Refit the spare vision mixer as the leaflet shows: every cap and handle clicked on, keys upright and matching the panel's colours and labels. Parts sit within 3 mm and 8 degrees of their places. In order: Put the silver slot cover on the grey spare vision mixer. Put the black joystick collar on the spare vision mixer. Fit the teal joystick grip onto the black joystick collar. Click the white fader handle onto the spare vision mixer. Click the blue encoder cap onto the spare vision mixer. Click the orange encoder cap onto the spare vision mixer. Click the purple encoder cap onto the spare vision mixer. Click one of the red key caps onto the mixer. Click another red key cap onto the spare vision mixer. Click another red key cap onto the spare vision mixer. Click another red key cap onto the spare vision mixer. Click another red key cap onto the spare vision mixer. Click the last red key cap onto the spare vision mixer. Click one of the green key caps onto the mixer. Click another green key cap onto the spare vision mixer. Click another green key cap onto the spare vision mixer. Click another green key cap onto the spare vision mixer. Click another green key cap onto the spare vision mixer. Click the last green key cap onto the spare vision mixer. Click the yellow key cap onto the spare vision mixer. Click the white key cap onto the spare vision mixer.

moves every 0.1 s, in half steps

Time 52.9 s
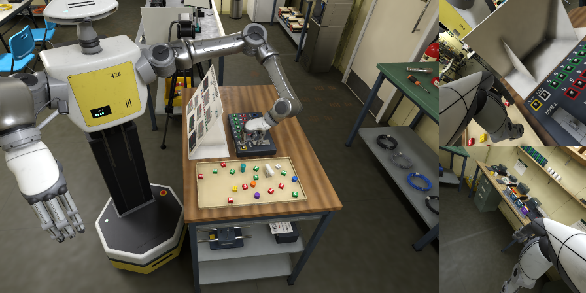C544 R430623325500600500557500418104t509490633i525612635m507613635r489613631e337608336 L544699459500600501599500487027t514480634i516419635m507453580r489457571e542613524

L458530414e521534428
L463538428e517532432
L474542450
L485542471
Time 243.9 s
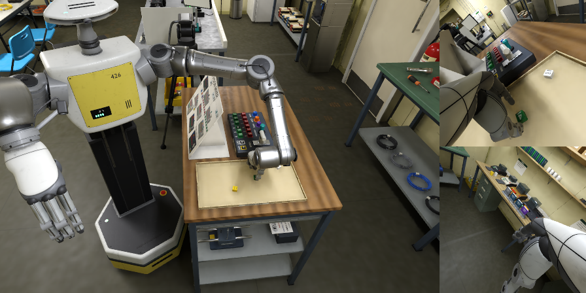C544 R430623325500600500557500418104t509490633i525612635m507613635r489613631e337609336 L551718434500600500510500401025t514478634i516421636m507453580r489456571e545625479

L499514499t501496500i500506500
L499520499t501496500i500506500
L499520501t501496501i500506500
L499514501i500506500
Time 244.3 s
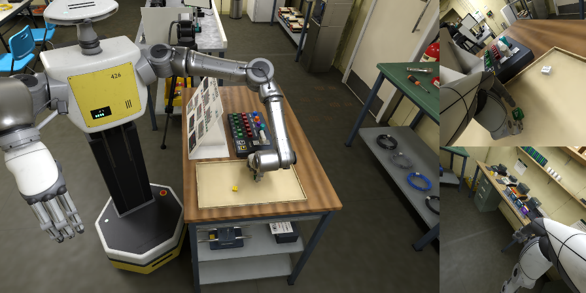C544 R430623325500600500557500418104t509490633i525612635m507613635r489613631e337609336 L551722433500600500510500401017t515473634i516427636m507453580r489456571e545628478

L499506501t500496500i500506500
Lt501494500i501506500
Lt501494500i501506500
Lt501495500i501506500
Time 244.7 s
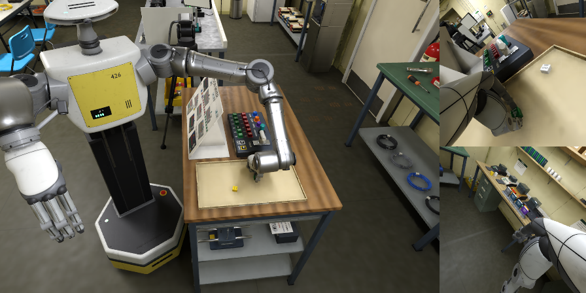C544 R430623325500600500557500418104t509490633i525612635m507613635r489613631e337609336 L551723433500600500510500401008t515468635i517434636m507453580r489456571e545628478

Lt501493498i501508498
Lt502479493i503521491m500500497r500500498
Lt504466485i506533483r500500497
L497490503t504463483i507535481m500500496r500500497
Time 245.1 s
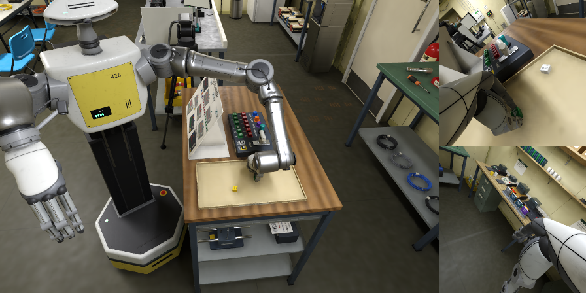C544 R430623325500600500557500418104t509490633i525612635m507613635r489613631e337609336 L551723433500600500510500401006t516467634i517437635m507453578r489456569e545628478

L498478504499498499500t504462483i507536481m500500497r500500497
L497462511499494499500t504463483m500500497r500500497
L493448522501488499500t505463483m500500497r500500497
L489440542503474500500t505463483m500500497r500499497
